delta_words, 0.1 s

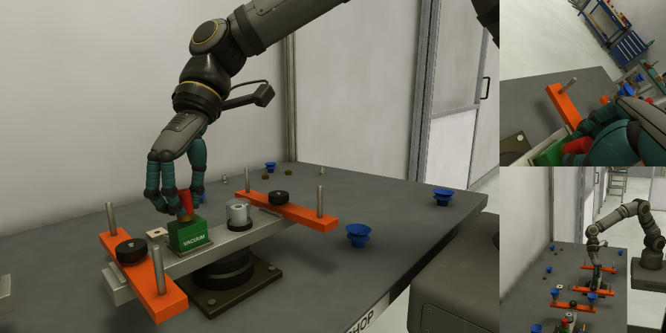R -87 123 331, 1 100 0, -56 0 -83, 14, tips 13 24 104, 18 50 105, 3 51 105. Base. Camera 247, -1 23 97, 100 6 0

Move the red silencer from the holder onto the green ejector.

R right 2 down 3 close 13t501514496i499492497m500496498 B500500500
